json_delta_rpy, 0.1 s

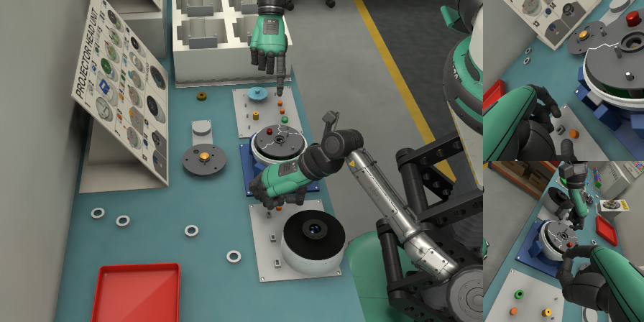R 470 -164 930, 0 5 -100, 3 100 5, 0, tips 33 78 95, 29 110 121, 5 40 63, -10 37 59, -22 38 54. L 457 133 828, 1 0 -100, -100 8 -1, 19, tips 17 -24 107, 17 -73 107, 6 -44 71, -10 -40 62, -22 -40 56. Base. Camera 502 860 1672, 3 -71 -71, -100 -4 0

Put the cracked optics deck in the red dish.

{"left": {"position": {"x": 0.2, "y": -3.1, "z": 20.1}, "grip": 0.17, "little": {"little_x": -0.2, "little_y": -0.1, "little_z": 1.2}}}
